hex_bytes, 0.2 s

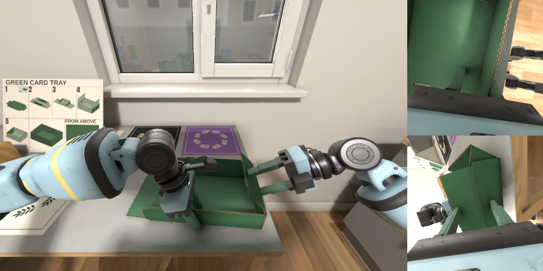R 144 315 282, -86 51 8, 51 86 -4, 68. L -19 377 233, 34 94 -4, -8 -1 -100, 43. Base. Head 0 31. Camera 1175, 0 52 85, 100 0 0

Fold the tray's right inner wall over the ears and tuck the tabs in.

80080281F71E8038006988008008008008008009C1800800800800800
